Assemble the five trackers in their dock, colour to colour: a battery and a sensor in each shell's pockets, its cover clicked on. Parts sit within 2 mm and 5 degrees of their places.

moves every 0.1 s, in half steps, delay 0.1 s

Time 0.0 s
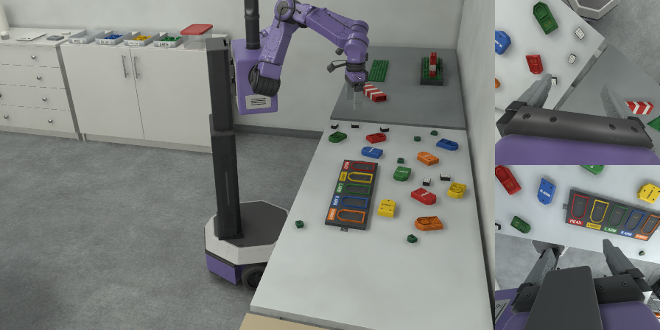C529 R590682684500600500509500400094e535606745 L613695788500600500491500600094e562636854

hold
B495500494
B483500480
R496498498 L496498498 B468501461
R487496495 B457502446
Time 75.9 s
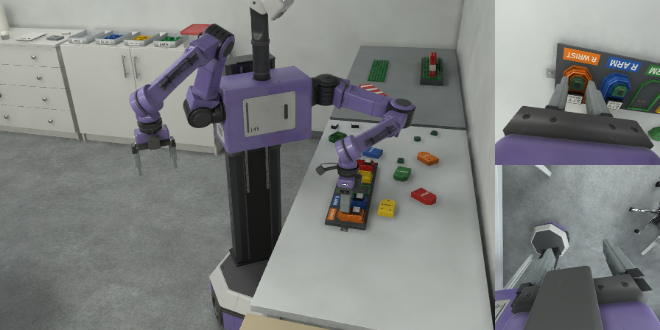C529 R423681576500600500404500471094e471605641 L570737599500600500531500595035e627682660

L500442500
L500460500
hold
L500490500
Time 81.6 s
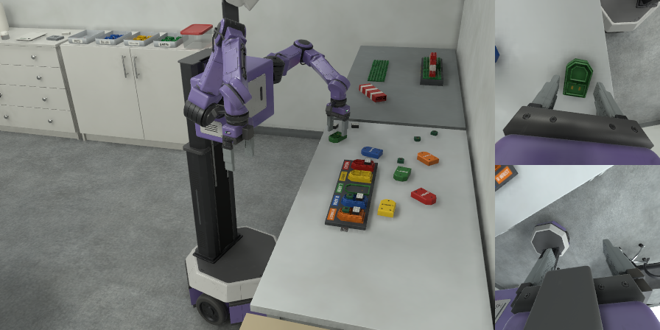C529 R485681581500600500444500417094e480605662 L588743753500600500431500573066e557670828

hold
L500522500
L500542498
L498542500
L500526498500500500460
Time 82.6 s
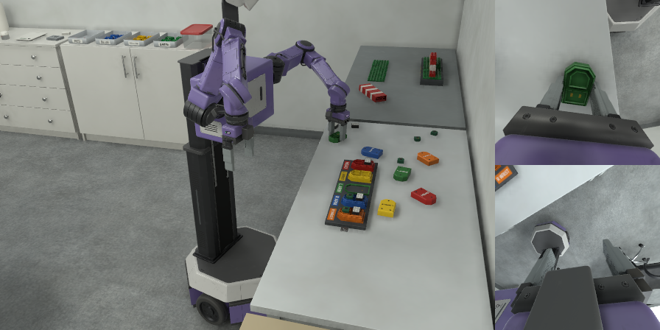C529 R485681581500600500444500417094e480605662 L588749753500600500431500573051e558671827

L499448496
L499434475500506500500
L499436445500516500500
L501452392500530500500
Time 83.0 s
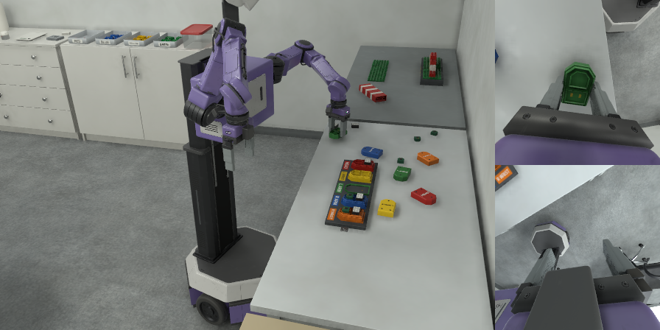C529 R485681581500600500444500417094e480605662 L588742752500600500432500573051e558671828

L502470343500542500500e621542383
L502484305500552500500
L498494283498558500500
L496496273498562500500
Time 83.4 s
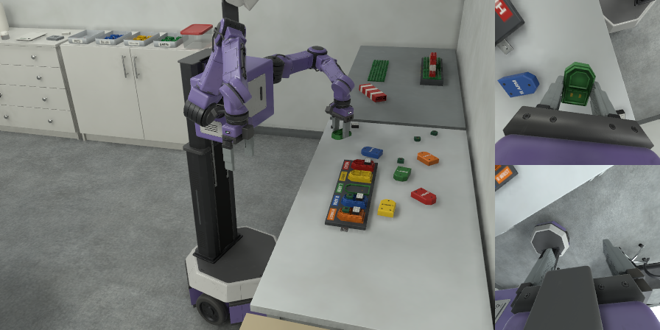C529 R485681581500600500444500417094e480605663 L589736729500600501449499586051e575676812

L496498273498562500500e572520280
L496498273498562498500e542508278
L498500273496562497500e512500276
L498500273496562497500e483494278
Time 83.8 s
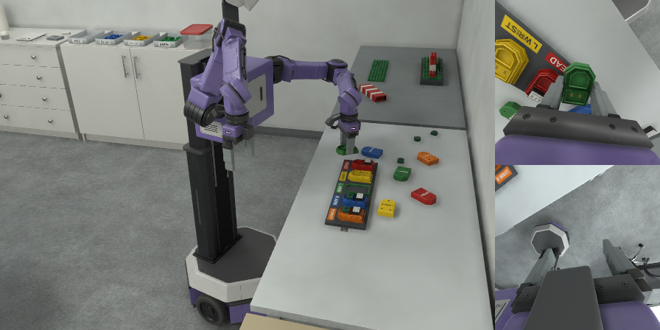C529 R485681581500600500444500417094e480606663 L588736692499600501482499598051e590681775

L499500278496560499500
L499504300496554499500
L501510331496546497500
L503522384496532497500
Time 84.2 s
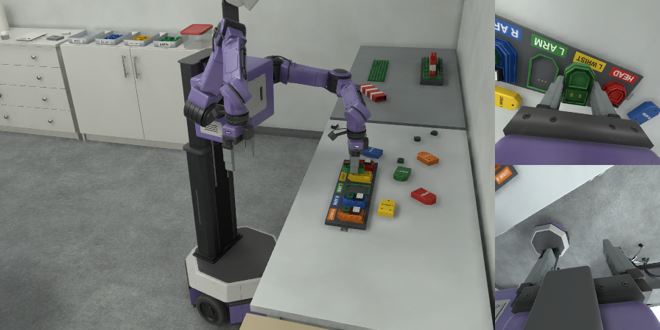C529 R485681581500600500444500417094e480605663 L588736655499600501517499599051e584679738

L503530435496518497500
L505532473498508498500
L505526493
hold
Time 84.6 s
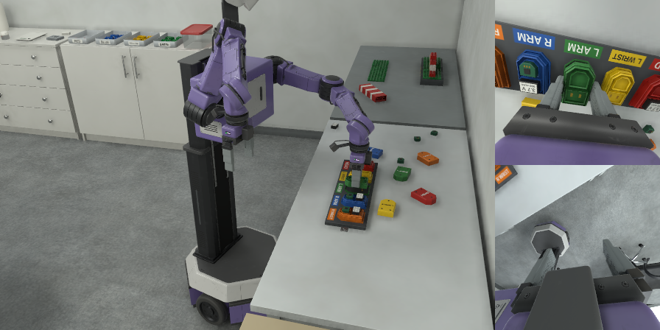C529 R485681581500600500444500417094e480605662 L588741639500600500531500595051e574680721

hold
L502502500
hold
hold
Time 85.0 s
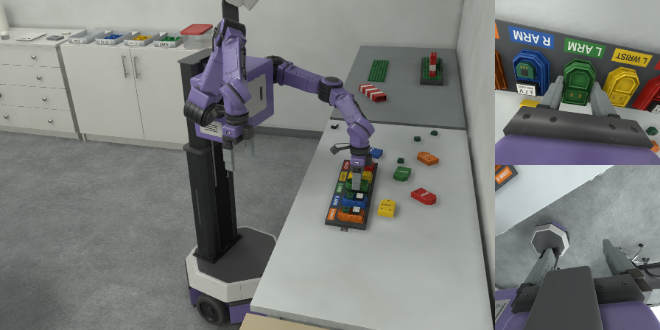C529 R485681581500600500444500417094e480605662 L588742639500600500531500595051e574680721

hold
L502506500
L504514501
L504518501
L504518501
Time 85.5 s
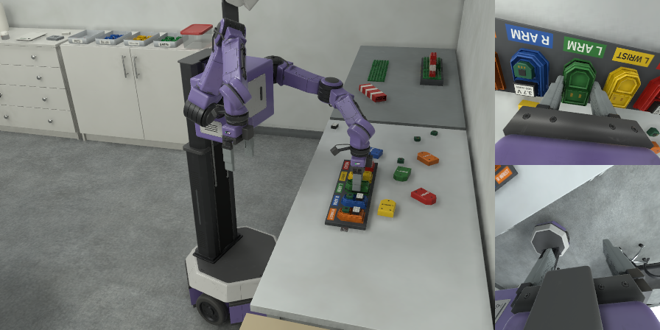C529 R485681581500600500444500417094e480605662 L588744639500600500531500595051e574681721

L502514500
L502510502500500500510
hold
hold
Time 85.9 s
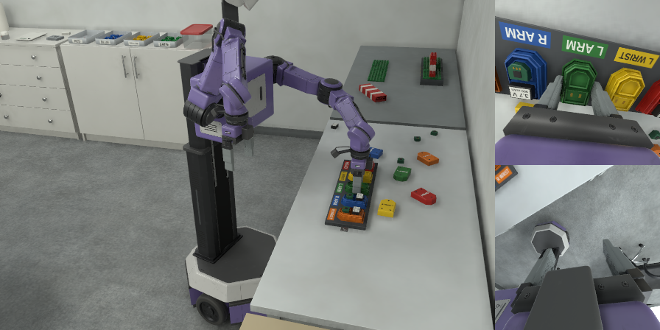C529 R485681581500600500444500417094e480605662 L589746639500600500531500595061e574682721

L500502500
L500498500
L500478500
L501456504500498500500
L503444525500492500500
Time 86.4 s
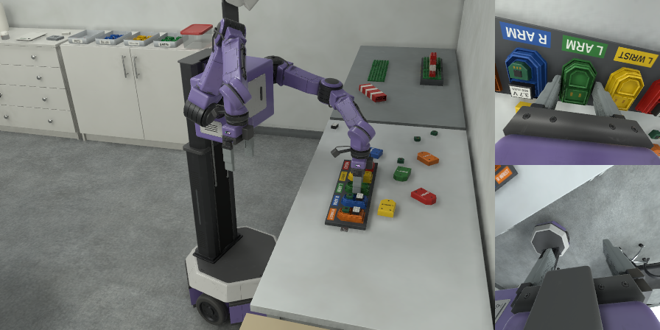C529 R485681581500600500444500417094e480605662 L589744639500600500531500595061e574682721

L510446555500482500487
L520464606500464500500e567496613
L529478654500448500500e576506660
L537492693500434500500e569516697
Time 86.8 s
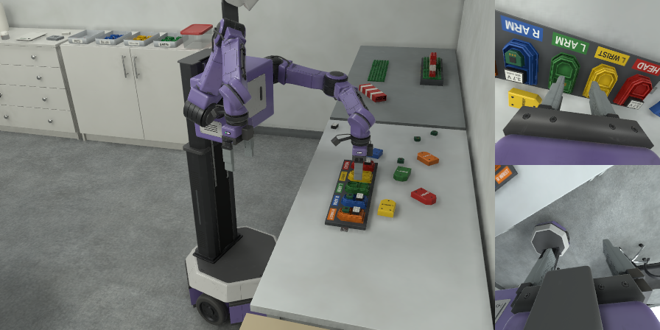C529 R484681581500600500444500417094e480605662 L591736650500600500519500598048e581678730

L539496714500428502500e548514711
L538498722502426502500e521512714
L537500724502424502500
L537500724502424500500
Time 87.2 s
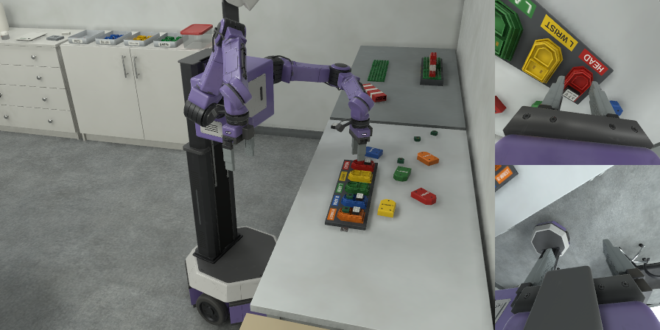C529 R485681581500600500444500417094e480605662 L597735685500600499478501598048e590680764

L539500724502424500500
L539500724502424500500
L539502724502424502500
L537500724502422502500
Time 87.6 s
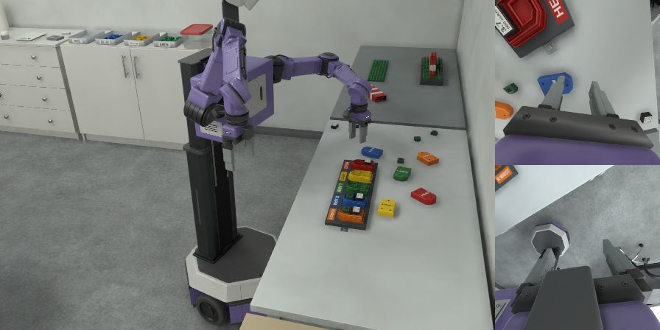C529 R485681581500600500444500417094e480605662 L604735722501600499439501579048e583678799

L537502724504424503500
L538508722504424503500
L537518713502428500500
L533530684502436500500e407468559
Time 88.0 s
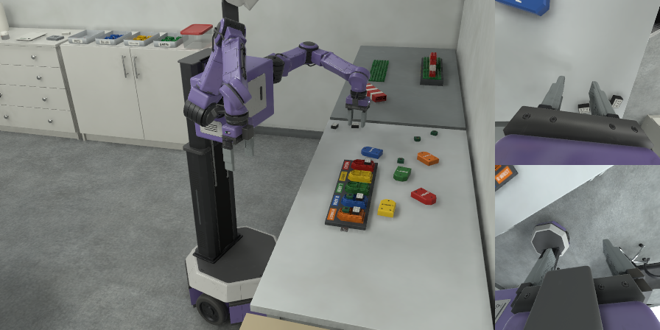C529 R485681581500600500444500417094e480605662 L611736759500600500411500546048e563672824

L524540645502450500500e436476536
L515536591502468500500
L509528547
hold
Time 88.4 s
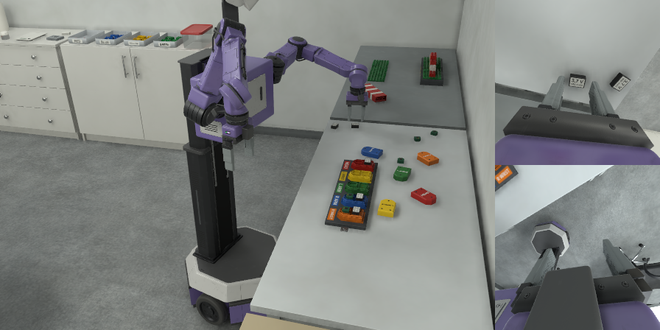C529 R485681581500600500444500417094e480605662 L614742781500600500402500520048e551667832

hold
hold
hold
L498520500
L498538498
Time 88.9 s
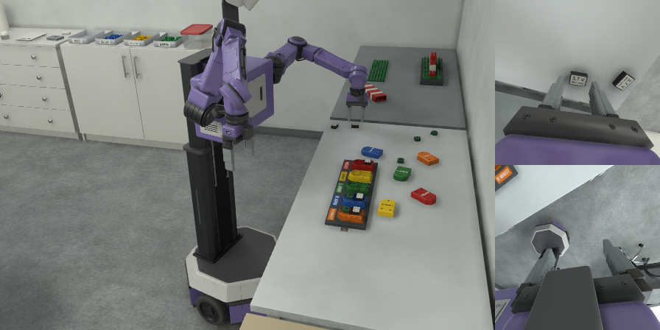C529 R485681581500600500444500417094e480605662 L615743783500600500402500519048e550667832

L498538500500498500500
L500524500500498500460
L500508500500500500460
L500502498500500500466
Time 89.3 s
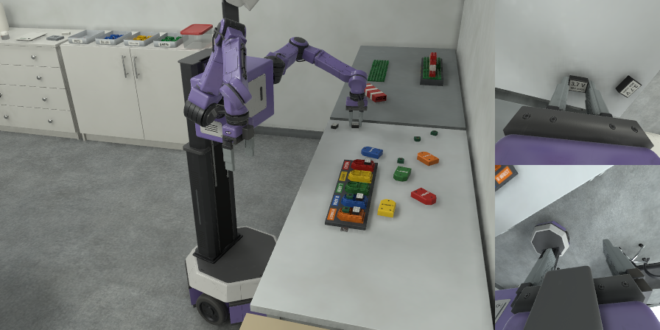C529 R485681581500600500444500417094e480605662 L615749783500600500402500518033e551668831

hold
L500496500
L500472500
L499444496
L496426477500492498500
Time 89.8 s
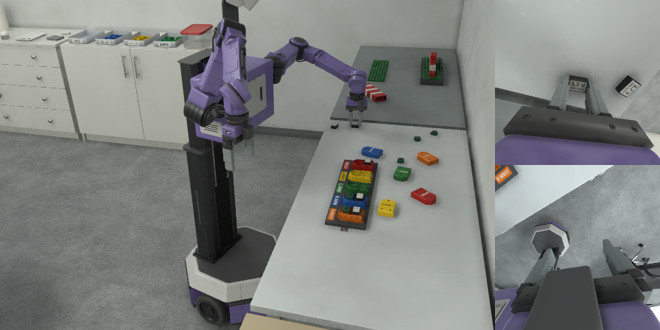C529 R485681581500600500444500417094e480606662 L614748783499600500402499518033e551668832

L492426449500484500500
L487442400500466500500
L484460352500452500500
L479478316500440500500
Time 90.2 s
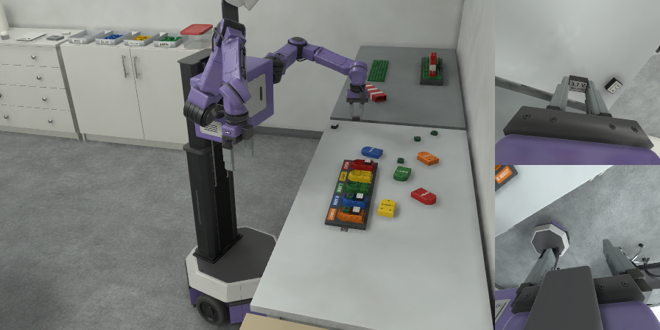C529 R484681581500600500444500417094e480605662 L613736775500600500400500509033e552668831

L477490298500434500500
L474496291500430500500e619542383
L473498289498430500500e612546365
L473500289498430500500
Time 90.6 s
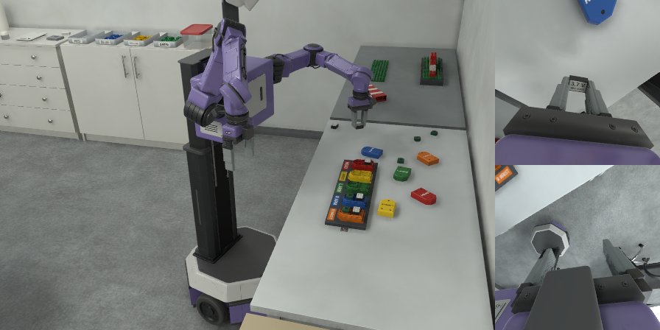C529 R485681581500600500444500417094e480605663 L610733743500600501404500473033e571674817

L473500289498430500500
L473500289498428500500
L473500289498428498500
L473500289498430498500e523528301
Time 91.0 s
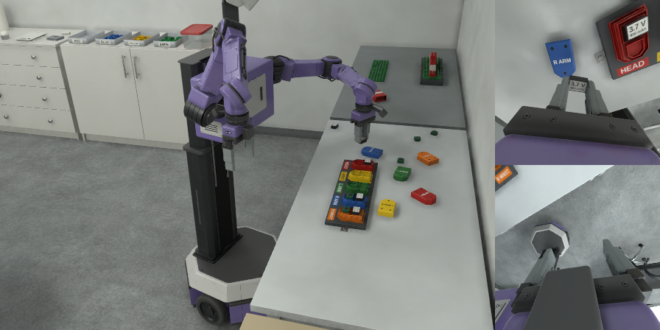C529 R485681581500600500444500417094e480605663 L606733708499600501422500437033e587681789

L474500293498432498500e500522302
L476502312498438500500e481516317
L481508341498446500500e468512343
L487516391498462498500
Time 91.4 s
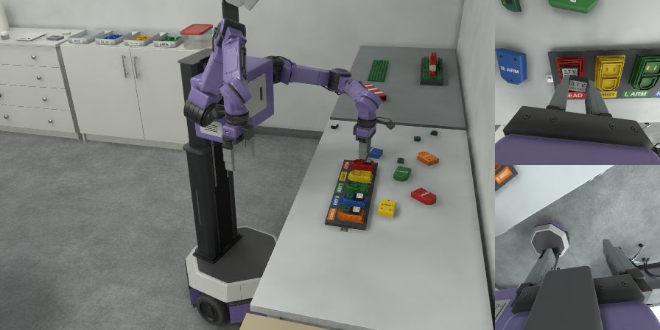C529 R485681581500600500444500417094e480605663 L601733673499600501453500412033e589684756

L494524440498478498500
L499526475
L503522495
hold
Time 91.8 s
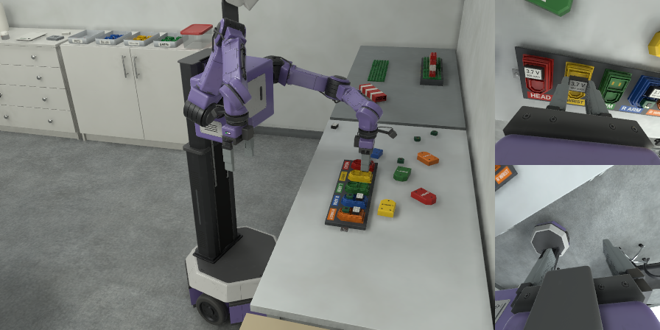C529 R485681581500600500444500417094e480605662 L599736659500600501469501405033e585686741

hold
L500502500
hold
hold
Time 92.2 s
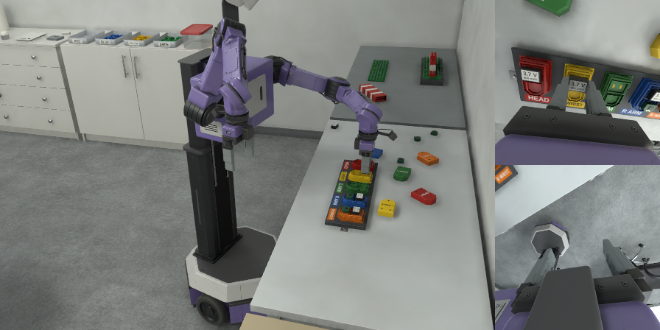C529 R485681581500600500444500417094e480605662 L599738659500600500469500405033e584687741

L498508502
L498514502
L498522502
L498524500
L500528500
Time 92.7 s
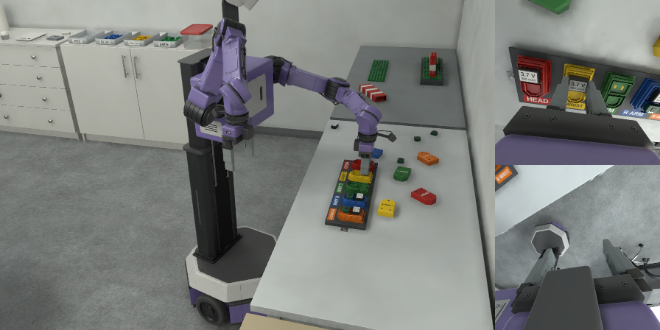C529 R485681581500600500444500417094e480605662 L599740659500600500469500405033e584688741

L500528500
L500528500
L500526500
L500510500
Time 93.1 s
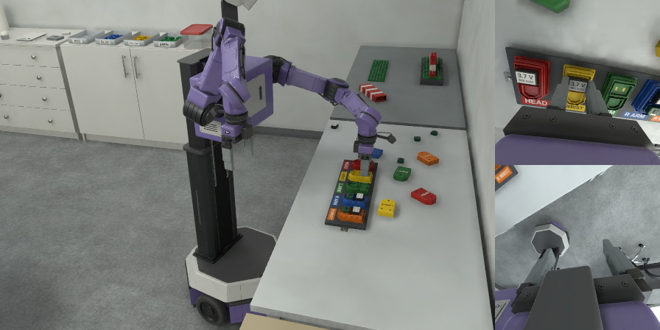C529 R484681582500600500444500417094e480605662 L599741659501600500469500405033e584689741

L500496502
L500492502
hold
L500492500
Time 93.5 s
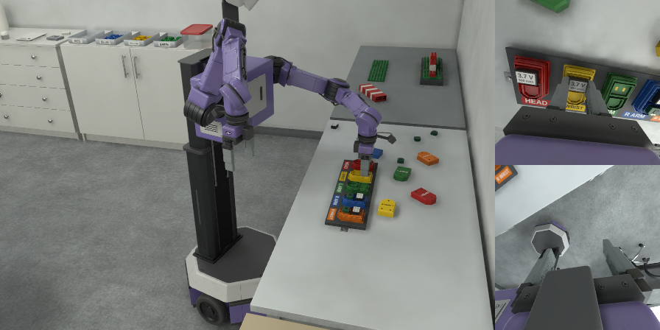C529 R485682581500600500444500417094e480605662 L599741659500600500469500405033e584688741

hold
hold
hold
hold
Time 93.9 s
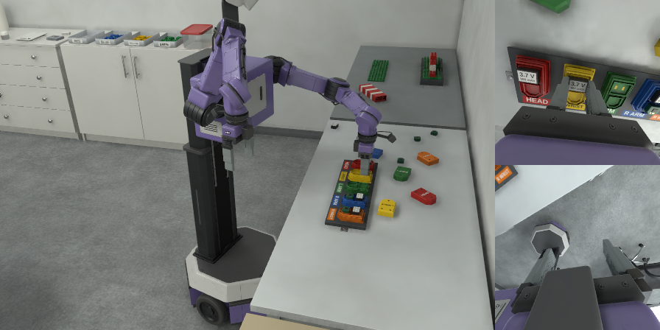C529 R485681581500600500444500417094e480605662 L599740659500600500469500405033e584688741

hold
L500504500
L500510500
hold
L500508500500500500510
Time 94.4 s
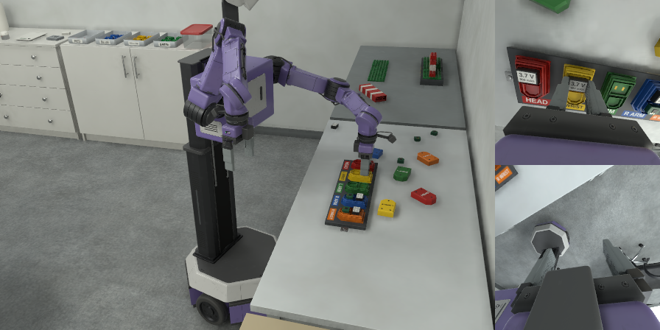C529 R485681581500600500444500417094e480605662 L599741659500600500469500405033e584688741

hold
hold
hold
L500496502
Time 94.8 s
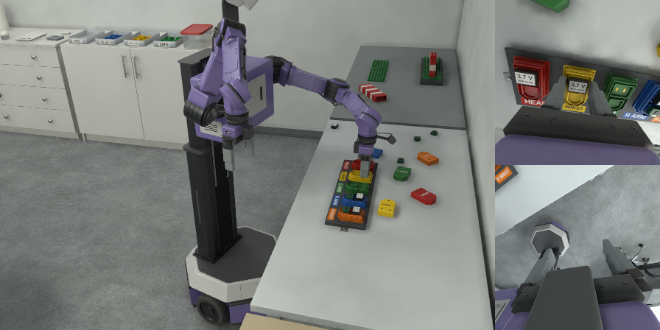C529 R485681581500600500444500417094e480605662 L599742659500600500469500405043e584689741

L500482502
L499468506
L499464524500502500500
L498468553500502500505
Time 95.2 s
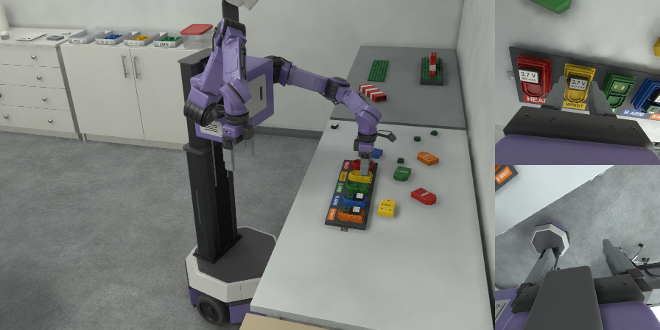C529 R485681581500600500444500417094e480605662 L599739659500600500469500405043e584688742

L497480606500506500500
L496490654500508502500e526506658
L494498695500510502500e513508694
L492500715502510502500e491500710
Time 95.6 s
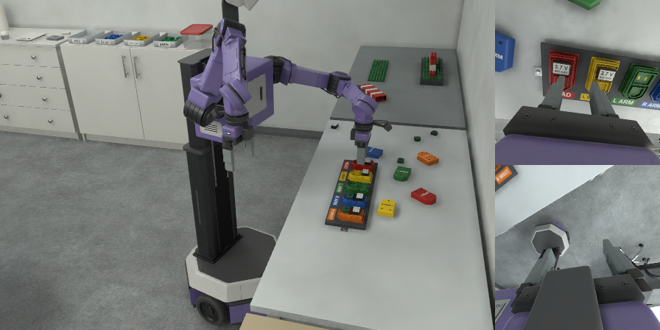C529 R485681581500600500444500417094e480605662 L599735681500600499465499406048e589687765

L488502724502512500500e465486715
L484502725502512500500
L482500725502512500500
L482500723504512501500
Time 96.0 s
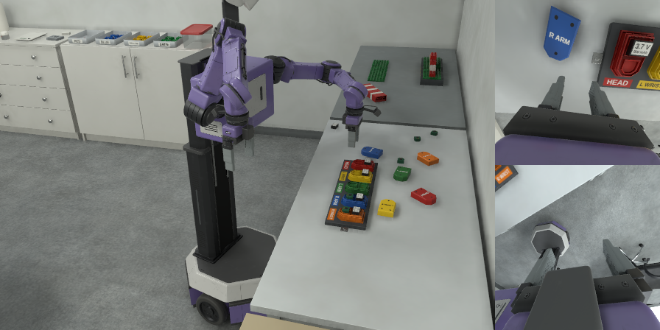C529 R485681581500600500444500417094e480605662 L597736714501600499459499409048e585685793

L482500723504512503500
L482502723504512503500
L479508720502512502500
L478516712502512500500e319396589
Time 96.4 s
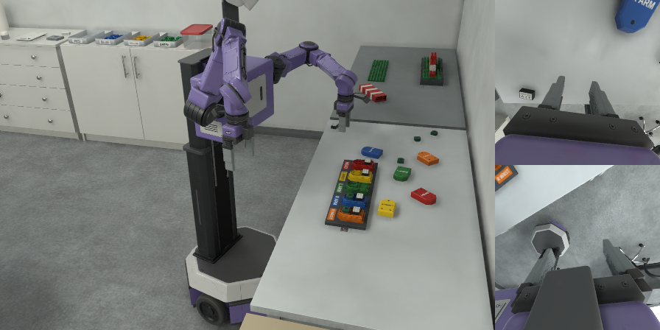C529 R485681581500600500444500417094e480605662 L594736751500600500453500412048e563671824

L480528682500508500500
L486538644500506500500
L490536590
L497528546502502500500
